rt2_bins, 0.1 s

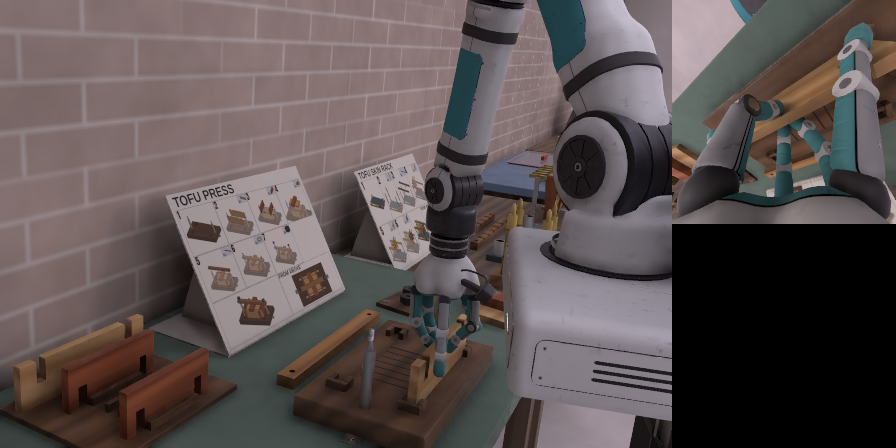R 237 -254 97, -3 -1 -100, 96 -26 -3, 8, tips 0 -14 146, 95 -31 143, 7 9 146, -7 9 146, -95 -30 143. Base. Camera 216 804 563, 18 -95 -26, -98 -21 7

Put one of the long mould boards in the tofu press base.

0 128 129 128 128 128 128 232 128 128 128 128 128 128 128 128 128 128 128 128 128 128 128 128 128 128
